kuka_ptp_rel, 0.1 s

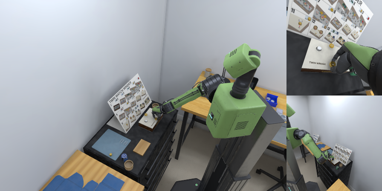R joints -31 45 109 -69 89, 296 -451 949, -1 -1 -100, 46 -89 0, 9, tips 11 29 124, 18 62 126, 7 44 69, -10 42 61. Torso joints 926. Base. Camera 602 623 2147, -14 -74 -66, -99 17 2

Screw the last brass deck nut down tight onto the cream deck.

GRIP(0.0)
SET_thumb({thumb_x -1.5, thumb_y -7.2, thumb_z 2.0})
SET_index({index_x -0.9, index_y 7.1, index_z 2.0})
